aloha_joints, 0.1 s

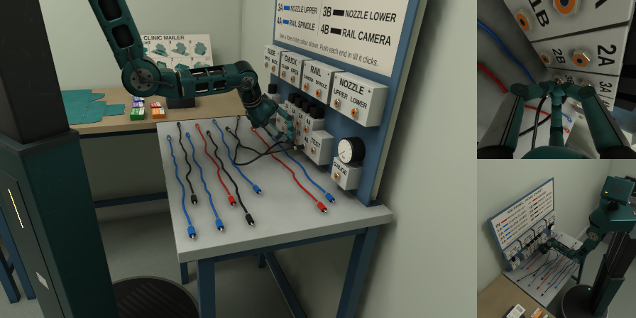R joints 38 9 86 18 -70 49, 470 -314 63, 39 -66 -64, -31 -75 59, 0, tips 0 -11 150, 0 0 145, -10 6 151. Torso joints 812. Base. Camera -360 -697 444, 73 50 -46, 57 -82 2
[0.656, 0.157, 1.493, 0.307, -1.219, 0.850, 0.00, 0.000, -0.011, 0.150, 0.000, 0.000, 0.145, -0.010, 0.006, 0.151, 0.812, 0.000, 0.000, 0.000]

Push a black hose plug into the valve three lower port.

[0.655, 0.191, 1.448, 0.309, -1.206, 0.844, 0.15, 0.000, 0.013, 0.134, -0.021, -0.012, 0.125, 0.021, -0.012, 0.123, 0.812, 0.000, 0.000, 0.000]
